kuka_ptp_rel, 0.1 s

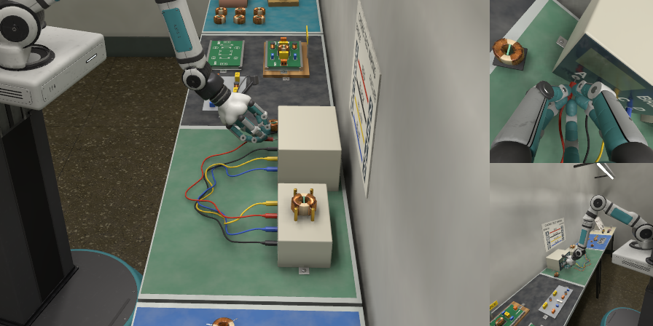R joints -29 50 116 19 -31 102, 613 255 60, 68 18 -71, 2 -98 -22, 12, tips 0 -14 147, 13 -4 147, 8 11 147, -8 11 147, -13 -5 147. Torso joints 777. Base. Camera 1148 -1272 1037, -30 78 -55, 94 35 -1

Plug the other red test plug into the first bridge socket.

PTP_REL {A1 0.13, A2 0.24, A3 -0.37, A4 -0.11, A5 0.14, A6 -0.02}
GRIP(10.0)
